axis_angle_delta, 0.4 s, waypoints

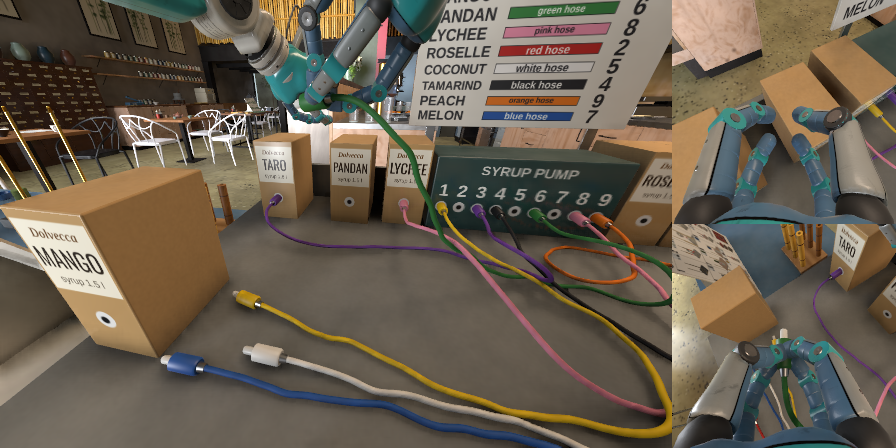R 423 -39 256, 44 57 -69, -2 -76 -64, 6, tips 0 -3 120, 6 0 121, 0 17 122, -16 0 122. L 673 -71 225, 52 -63 -57, -29 -76 58, 27, tips 0 20 123, 20 0 123, 0 -20 123, -20 0 123. Base. Head -9 28. Camera 167 -14 246, 88 -14 -46, -15 -99 0

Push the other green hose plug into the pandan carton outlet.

right position: 3.2 -1.5 -0.9; rotation: 0.26 0.05 -0.96 16.1; gripper: 0.0; thumb: 0.0 1.7 -1.2; index: -2.7 0.0 -2.2; middle: 0.0 -2.8 -1.9; ring: 2.8 0.0 -1.9
left position: -1.1 -3.3 -0.2; gripper: 2.6; thumb: 0.0 0.0 0.0; index: 0.0 0.0 0.0; middle: 0.0 0.0 0.0; ring: 0.0 0.0 0.0
base: 0.0 0.0 0.0
head: 0.1 0.0
